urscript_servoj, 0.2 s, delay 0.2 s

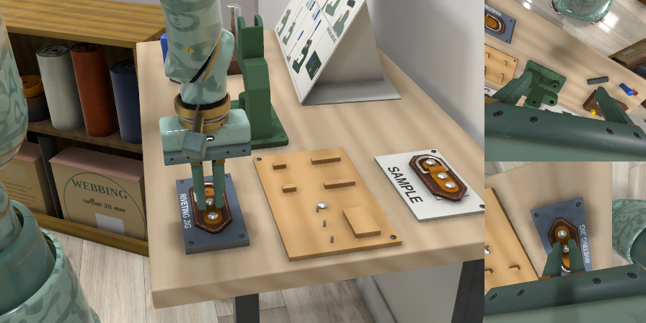R joints -46 127 10 127 85 -44 3, 346 -344 30, 0 0 -100, -97 26 0, 13. L joints 119 4 -101 97 -100 94 -119, 409 -51 233, 0 0 -100, 0 100 0, 110. Torso joints 278. Camera 124 -981 499, 34 78 -52, 91 -42 -4
servoj([-0.7977, 2.2095, 0.1681, 2.2151, 1.4845, -0.7623, 0.0518]) # right
rq_move(225) # right
servoj([2.0836, 0.0654, -1.7561, 1.6938, -1.7440, 1.6490, -2.0704]) # left
rq_move(0) # left
set_torso([0.278])

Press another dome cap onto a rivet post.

servoj([-0.8268, 2.2096, 0.1791, 2.2041, 1.4591, -0.7537, 0.0651]) # right
rq_move(255) # right
servoj([2.0834, 0.0650, -1.7563, 1.6930, -1.7438, 1.6490, -2.0710]) # left
